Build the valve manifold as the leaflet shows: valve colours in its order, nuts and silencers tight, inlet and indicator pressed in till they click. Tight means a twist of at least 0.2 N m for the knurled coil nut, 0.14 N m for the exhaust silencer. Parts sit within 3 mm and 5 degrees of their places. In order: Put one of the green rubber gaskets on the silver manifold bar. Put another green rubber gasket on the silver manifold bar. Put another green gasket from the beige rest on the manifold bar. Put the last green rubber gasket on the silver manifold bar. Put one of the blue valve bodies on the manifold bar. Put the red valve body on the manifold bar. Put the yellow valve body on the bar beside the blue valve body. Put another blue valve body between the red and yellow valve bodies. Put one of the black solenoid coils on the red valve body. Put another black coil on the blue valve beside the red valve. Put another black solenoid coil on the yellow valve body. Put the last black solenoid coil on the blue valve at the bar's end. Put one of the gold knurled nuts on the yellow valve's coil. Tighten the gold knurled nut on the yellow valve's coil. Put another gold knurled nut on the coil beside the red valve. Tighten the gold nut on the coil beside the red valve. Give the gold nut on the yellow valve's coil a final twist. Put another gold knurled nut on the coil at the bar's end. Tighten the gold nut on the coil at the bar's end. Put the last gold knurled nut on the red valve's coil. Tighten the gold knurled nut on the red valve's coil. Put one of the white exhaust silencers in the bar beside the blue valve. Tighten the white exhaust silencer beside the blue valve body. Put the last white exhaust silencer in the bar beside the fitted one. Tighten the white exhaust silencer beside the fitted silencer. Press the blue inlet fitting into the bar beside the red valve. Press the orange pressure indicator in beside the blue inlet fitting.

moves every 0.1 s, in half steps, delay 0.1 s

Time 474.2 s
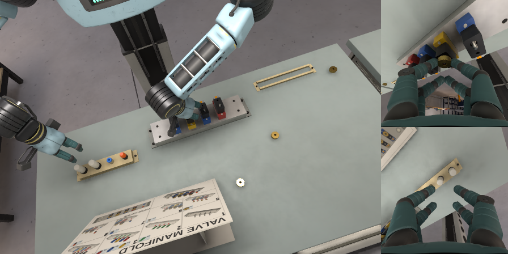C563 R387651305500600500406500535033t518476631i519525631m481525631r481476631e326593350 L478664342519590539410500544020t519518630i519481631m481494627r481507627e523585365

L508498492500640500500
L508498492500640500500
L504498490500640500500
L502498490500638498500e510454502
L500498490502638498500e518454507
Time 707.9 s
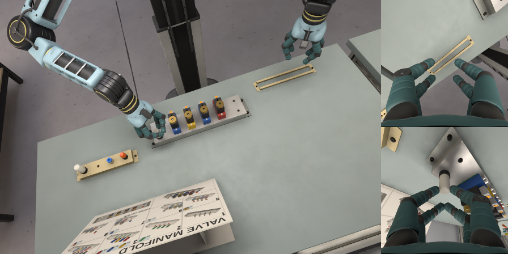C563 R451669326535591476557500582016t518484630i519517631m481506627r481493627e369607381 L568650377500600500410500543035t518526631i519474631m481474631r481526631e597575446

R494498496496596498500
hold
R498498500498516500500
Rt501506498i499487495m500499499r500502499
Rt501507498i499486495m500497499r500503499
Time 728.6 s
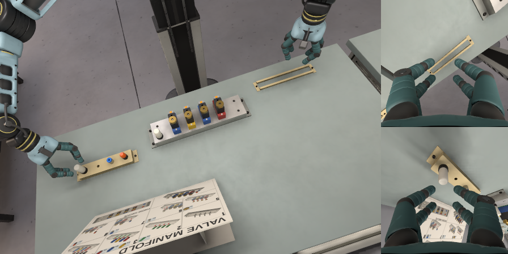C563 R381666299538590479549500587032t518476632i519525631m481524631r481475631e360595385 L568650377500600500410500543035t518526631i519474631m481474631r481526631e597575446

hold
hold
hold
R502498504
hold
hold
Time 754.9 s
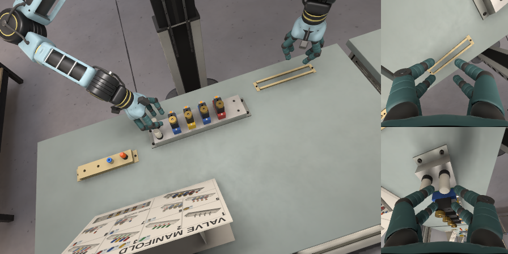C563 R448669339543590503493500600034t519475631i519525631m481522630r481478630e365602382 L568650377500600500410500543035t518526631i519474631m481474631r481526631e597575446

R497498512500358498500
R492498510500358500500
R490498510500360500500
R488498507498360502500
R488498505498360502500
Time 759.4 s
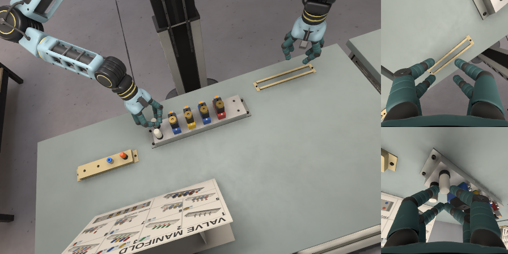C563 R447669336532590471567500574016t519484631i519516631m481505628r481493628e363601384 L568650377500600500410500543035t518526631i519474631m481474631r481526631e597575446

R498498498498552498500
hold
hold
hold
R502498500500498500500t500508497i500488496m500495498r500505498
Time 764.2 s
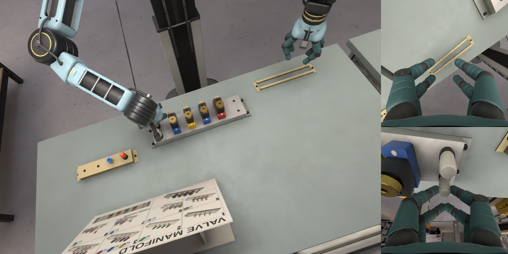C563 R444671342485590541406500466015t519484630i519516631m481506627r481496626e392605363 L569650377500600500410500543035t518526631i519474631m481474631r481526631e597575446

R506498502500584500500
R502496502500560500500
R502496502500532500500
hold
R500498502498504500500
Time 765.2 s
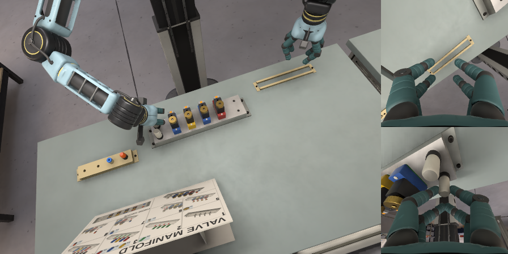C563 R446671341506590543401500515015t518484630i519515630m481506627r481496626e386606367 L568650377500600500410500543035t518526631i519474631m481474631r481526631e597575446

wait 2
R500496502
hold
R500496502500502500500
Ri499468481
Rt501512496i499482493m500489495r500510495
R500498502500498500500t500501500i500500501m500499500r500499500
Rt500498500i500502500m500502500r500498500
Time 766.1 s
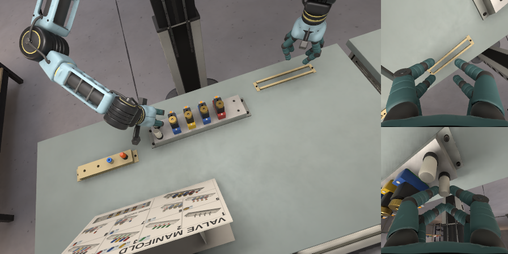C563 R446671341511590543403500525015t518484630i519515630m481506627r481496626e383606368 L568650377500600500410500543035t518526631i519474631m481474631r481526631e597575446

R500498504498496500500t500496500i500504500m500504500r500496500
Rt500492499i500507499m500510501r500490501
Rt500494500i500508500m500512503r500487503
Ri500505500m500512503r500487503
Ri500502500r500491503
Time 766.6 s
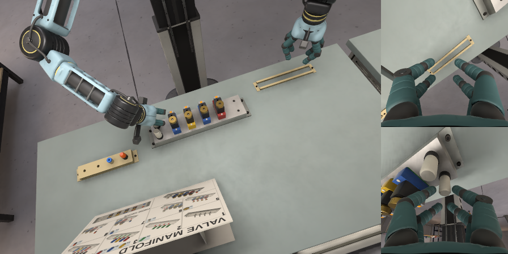C563 R446671342510590542403500523030t518476631i519523631m481515628r481486628e384606368 L568650377500600500410500543035t518526631i519474631m481474631r481526631e597575446

R498500500m500505501r500494502
Rt501500500m500503501
R498492502
R498478502
R490462496500494500500m500501500r500499500
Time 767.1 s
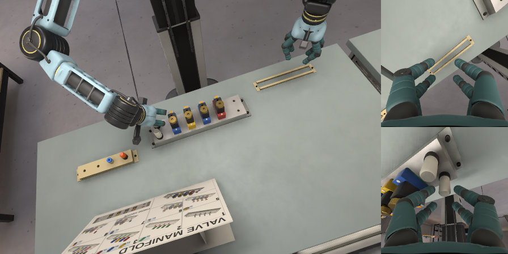C563 R446671341510590542403500523033t519476631i519525631m481523631r481477631e384606368 L568650377500600500410500543035t518526631i519474631m481474631r481526631e597575446

R477448487496482500500
R453450468492462500500
R424466451486440501500
R401490434482422501500
R391514427480412499500
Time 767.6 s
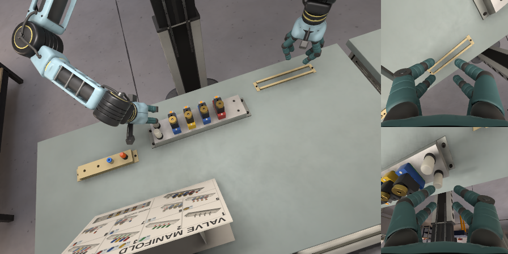C563 R441663338505591540400501509033t519476631i519525631m481524631r481476631e381601367 L568650377500600500410500543035t518526631i519474631m481474631r481526631e597575446

R387530425480408497500
R383542425480406493500
R385546427480406491500
R385548429481408489500
R397542436483418489500
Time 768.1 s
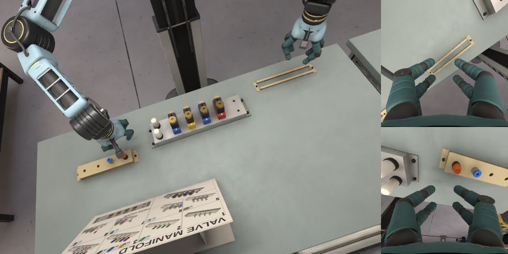C563 R415668320487597521418501442033t519476631i519525631m481524631r481476631e377598368 L568650377500600500410500543035t518526631i519474631m481474631r481526631e597575446

R418534450487436489500
R446522466492458492500
R473510483494478496500
R490504496
hold
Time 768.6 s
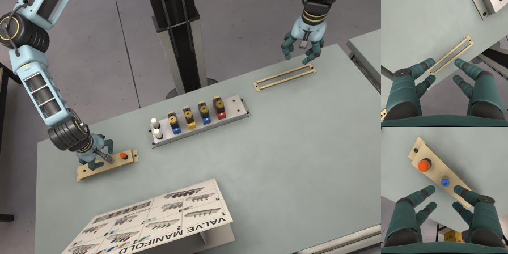C563 R400675310487599508450501413033t519476631i519525631m481524631r481476631e374597371 L568650377500600500410500543035t518526631i519474631m481474631r481526631e597575446

hold
R500498502500500500500
hold
R500498502
R500502502t500499500m500501500r500499500
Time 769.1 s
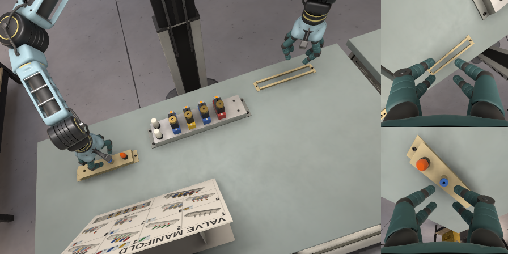C563 R399675310487599507451500413033t519476631i519525631m481524631r481476631e373597371 L568650377500600500410500543035t518526631i519474631m481474631r481526631e597575446

R502508502
R504520502500498500500
R504536502
R502540502
R500532502
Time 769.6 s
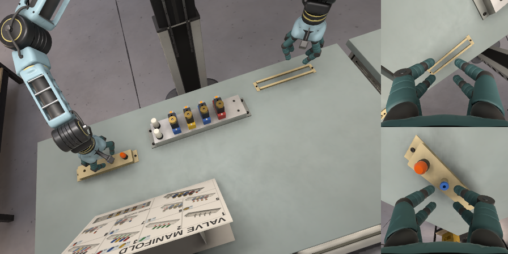C563 R400679310487599507452500412034t519475631i519525631m481525631r481475631e374598371 L568650377500600500410500543035t518526631i519474631m481474631r481526631e597575446

R498516502
hold
hold
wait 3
Rt500511500i500489500m500489500r500512500
Rm500488500
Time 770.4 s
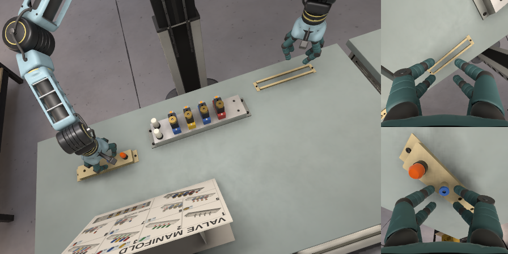C563 R400682309487599507452500412034t519475631i519525631m481525631r481475631e376600370 L568650377500600500410500543035t518526631i519474631m481474631r481526631e597575446

Rt500512500i500488500m500488500r500512500
Rt500502499i500496499m500496499r500504499
Rt500505498i500491497m500492497r500508497
R500500502t500510495i500484492m500487493r500513493
Rt500512495i500481492m500485493r500515493
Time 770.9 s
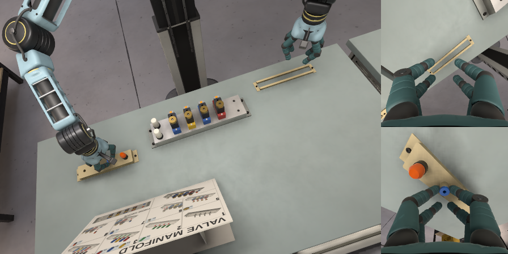C563 R400682310487599507452500412014t519485631i519515631m481512630r481488630e376600370 L568650377500600500410500543035t518526631i519474631m481474631r481526631e597575446

Rt500513495i500481492m500488495r500512495
R500496502m500491496 L506500506500496500500
R500492502 L520500509500490500500
R500482502 L543500516500478500500
R500466504 L563500521500466500500
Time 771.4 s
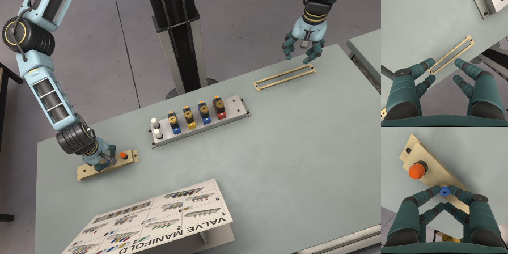C563 R400682309487599507452500412012t519486630i519515631m481506628r481495628e376600370 L569650377500600500409500542035t518526631i519474631m481474631r481526631e597575447

R512450509500504500500 L571500525500462500500
R533436519500512500500 L563500523500466500500
R567434531500522500500 L543500518500478500500
R598440546500532500500 L522500509500488500500
R625446557502540500500
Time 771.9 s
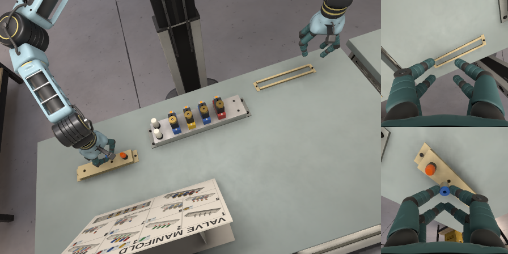C563 R405672312487599507447500415012t519486630i519515631m481506628r481495628e373596371 L582650381500600500402500520035t518526631i519474631m481474631r481526631e597576454

R637452564502544500500
R641454566502546500500e543504470
R643454568500546498500e551508468
R643452568500546498500
R643454568502546498500
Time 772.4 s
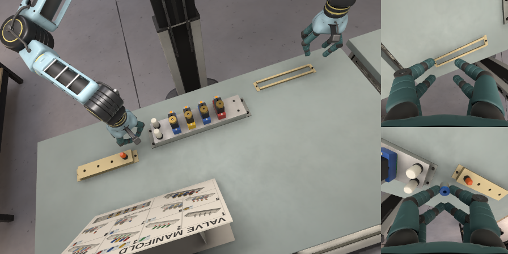C563 R432662324490599511424499435012t519486630i519515631m481506628r481495628e379597367 L583651381500600500402500518035t518526631i519474631m481474631r481526631e597576455

R641454568502546500500
R641454568502546500500
R641454568502544500500
R641454566500544498500
R641466566500546498500
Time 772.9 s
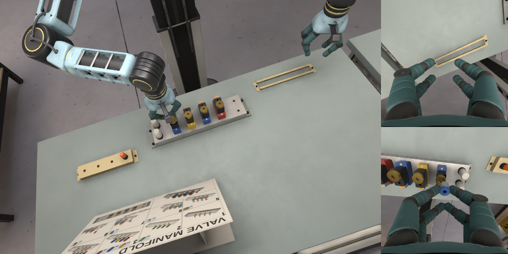C563 R463652338494599514407499464012t519486630i519515631m481506628r481495628e395600360 L583651381500600500402500518035t518526631i519474631m481474631r481526631e597576455

R639482566500546498500
R639504568500546498500
R637524568500546498500t500511496i500480491 L498498502
R637538566500544498500
R633546564500544498500
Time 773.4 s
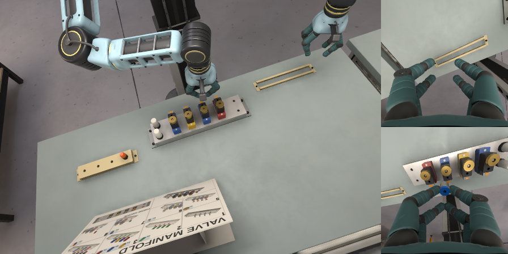C563 R494649352499599515400499496012t519486630i519515631m481506628r481495628e419603358 L583651382500600500402500518035t518526631i519474631m481474631r481526631e597576455

R617552557500538498500
R590562546498530498500
R557572529498520496500
R527582515
R506580504
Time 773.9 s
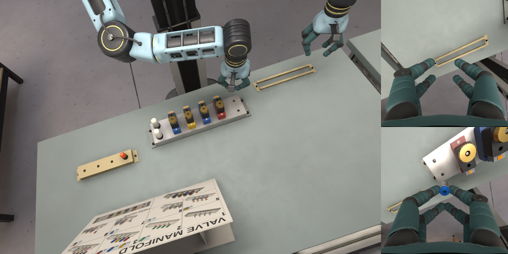C563 R518661363502599515402499522012t519486630i519514631m481506628r481495628e440607365 L584651382500600500402500518035t518526631i519474631m481474631r481526631e597576455

R496566500
R494544498
R496522500
Rt500509497i500483493m500493497r500507497
Rt500505499i500489496m500499500r500501500
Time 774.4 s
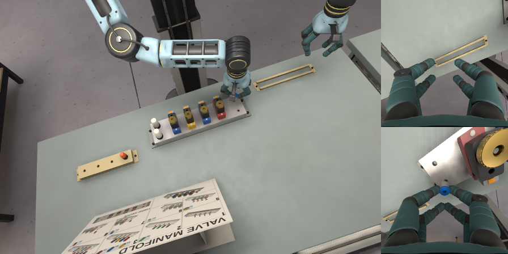C563 R519673363504599515403500524012t519486630i519514631m481506628r481495628e441611368 L583651382500600500402500518035t518526631i519474631m481474631r481526631e597576455

Rt500504499i500491496m500501500r500499500
Ri500491497
Rt500506498
hold
R496498500 L494498500
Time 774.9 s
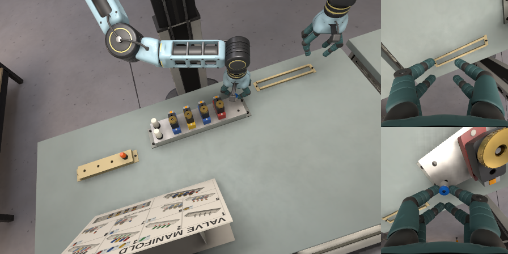C563 R519674363504599515403500524013t519485631i519514631m481508628r481493628e441611368 L583651382500600500402500518035t518526631i519474631m481474631r481526631e597576455

hold
hold
R496498502
hold
hold
R494502506
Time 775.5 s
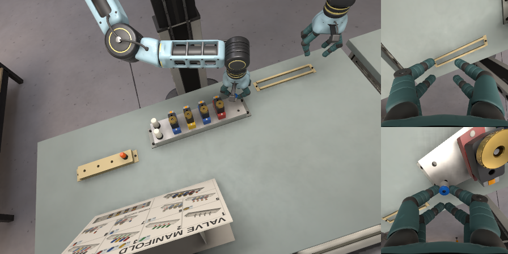C563 R519674363504599514403500524013t519485631i519515631m481508628r481493628e441611368 L583651381500600500402500518035t518526631i519474631m481474631r481526631e597576454

R492506508498500500500
hold
hold
hold
hold
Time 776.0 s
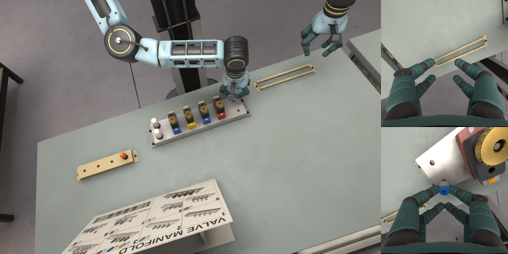C563 R518675364504599514403500524013t519485631i519515631m481508628r481493628e440612368 L583651381500600500402500518035t518526631i519474631m481474631r481526631e597576455

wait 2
R498502500
R498506500
R498512502
R496514502
R496514502
R496512502
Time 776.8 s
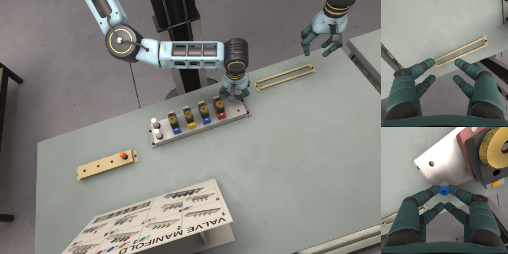C563 R518677364504599514403500524013t519485631i519514631m481508628r481493628e441612368 L583651381500600500402500518035t518526631i519474631m481474631r481526631e597576455

R498512502
R498512502
R498512500500500500500
hold
Rt500507498i500489496m500497499r500503499
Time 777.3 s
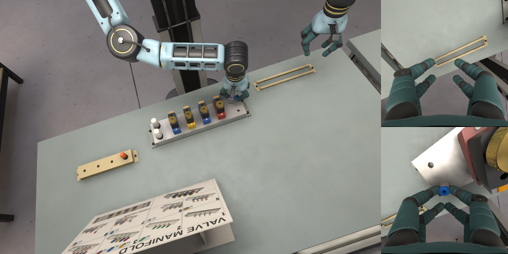C563 R518679364504599514403500524013t519485631i519514631m481508628r481493628e441613369 L583650382500600500402500518035t518526631i519474631m481474631r481526631e597576454

R498500500t500508497i500486494m500494498r500506497
Rt500509497i500485494
Rm500494498
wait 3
R496498502t500507498i500488495m500496498r500504498
R496494502t500503499i500495498m500498499r500502499
R496484500t500499500i500501500m500501500r500499500
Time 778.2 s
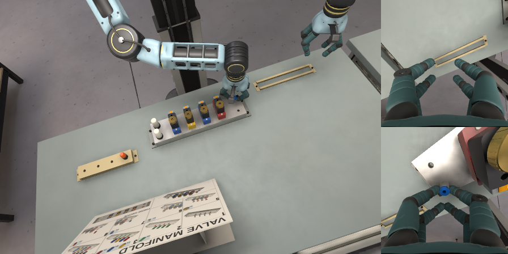C563 R518679364503599514403500524012t519486631i519514631m481506628r481494628e441613369 L583651381500600500402500518035t518526631i519474631m481474631r481526631e597576454

R496466500t500497500i500503500m500503500r500497500
R496438500t500496500i500505500m500505500r500495500
R492414500t500492500i500508500m500512502r500489502
R476406491500504500500t500495500i500506500m500512502r500488502
R455406480500510500500m500510502r500490502
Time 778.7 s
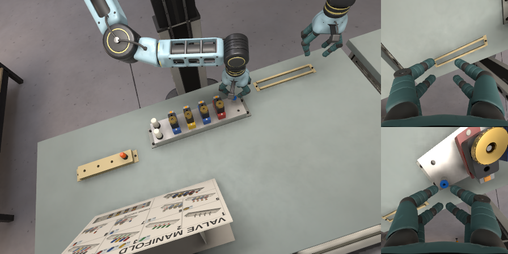C563 R518670364504599513403501524023t519480631i519520631m481512629r481488628e439610366 L583651381500600500402500518035t518526631i519474631m481474631r481526631e597576455

R422416461502518502500i500501500m500506501
R396424449502524502500r500496501
R377434439502528502500m500502501
R371442436502530502500
R369464434502530502500
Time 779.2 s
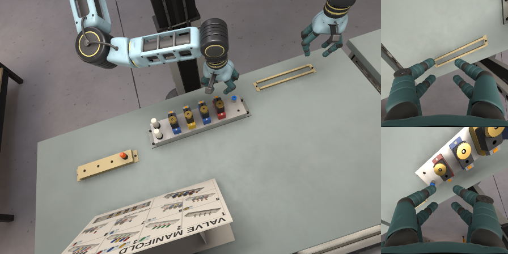C563 R502653356506599513407501536029t519477631i519523631m481522631r481478631e423605359 L583651381500600500402500518035t518526631i519474631m481474631r481526631e597576455

R367490434502530502500e386496507
R365518434502530502500
R365536434502530502500
R365544434500530502500
R363548434500530502500
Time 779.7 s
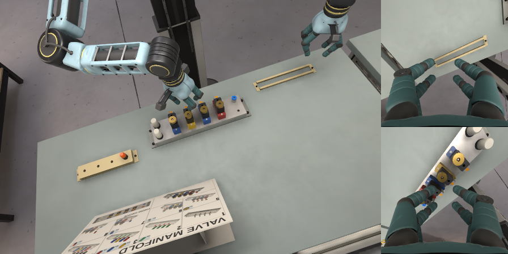C563 R475651341509599512417500556029t519477631i519523631m481523631r481477631e398604361 L583651381500600500402500518035t518526631i519474631m481474631r481526631e597576455

R363548434500530500500
R365550434500530500500
R367548432498530500500
R367548434498530502500
R369548436500528502500
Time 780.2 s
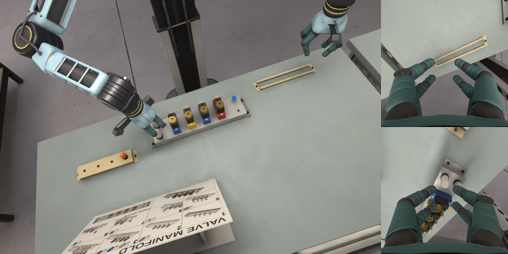C563 R446662327511599511431500573029t519477631i519523631m481523631r481477631e380602369 L583650381500600500402500518035t518526631i519474631m481474631r481526631e597576455

R373546438500528502500
R396538449498524500500
R422528463498518500500
R455514480
R480506493
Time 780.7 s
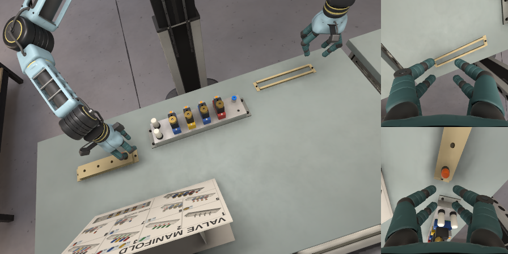C563 R423670315513599509445500584029t519477631i519523631m481523631r481477631e373601373 L583650381500600500402500518035t518526631i519474631m481474631r481526631e597576455

hold
hold
R500498502
hold
hold
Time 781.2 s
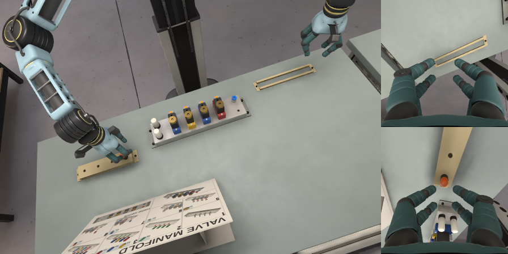C563 R419672313513599508448500585029t519477631i519523631m481523631r481477631e373601373 L583650381500600500402500518035t518526631i519474631m481474631r481526631e597576455

R502498502
hold
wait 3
R500506502t500498500i500502500m500502500r500498500
R500514504498500500500
R500522504
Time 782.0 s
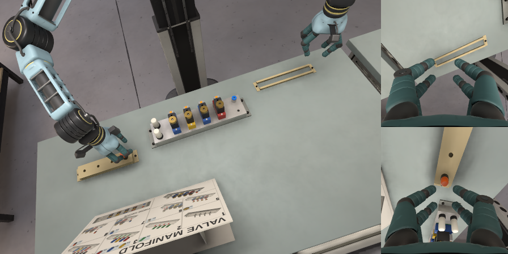C563 R420672313513599508448500585030t519477631i519523631m481523631r481477631e373601373 L583650381500600500402500518035t518526631i519474631m481474631r481526631e597576455

R500528504
R500532502
R498532502
R498526502
R500518502
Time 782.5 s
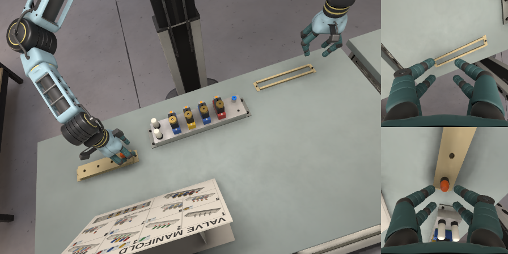C563 R420678313513599507448500585033t519475631i519525631m481525631r481475631e375603373 L583650381500600500402500518035t518526631i519474631m481474631r481526631e597576455

hold
hold
hold
Rt500506500i500494500m500493500r500505500
Rt500512500i500488500m500487500r500511500
Rt500512500i500488500m500487500r500511500
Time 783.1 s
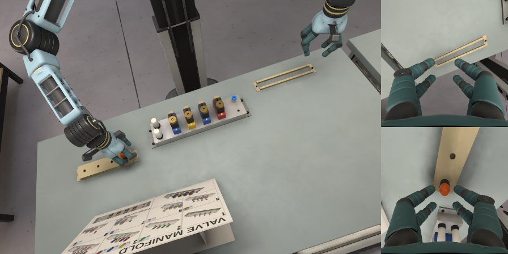C563 R420680313513599507448500585031t519477631i519524631m481523631r481476631e375604373 L583650381500600500402500518035t518526631i519474631m481474631r481526631e597576455

Rt500505500i500495500m500494500r500510500
Rt499500500i500500499m500496500r500505500
Rt500503498i500495498m500496498r500502499
Rt500509497i500487496m500489496r500507497
Rt500513495i500481493m500483492r500514493
